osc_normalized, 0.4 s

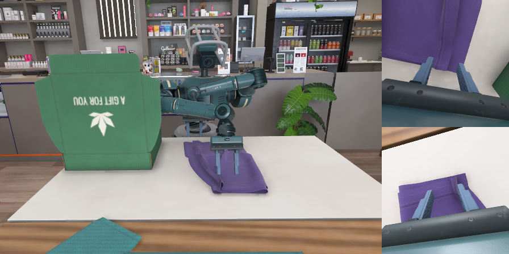R 666 -120 64, 48 -13 -87, -26 -96 0, 50. L 260 -125 66, 0 1 -100, -27 -96 -1, 50. Base. Camera 1388 -432 472, -92 24 -30, 25 97 -2

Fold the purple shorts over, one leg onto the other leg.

[-0.194, 0.088, -0.008, 0.000, 0.000, 0.000, 0.54, 0.169, 0.073, -0.048, -0.141, 0.040, -0.001, 0.55, 0.000, 0.000, 0.000]
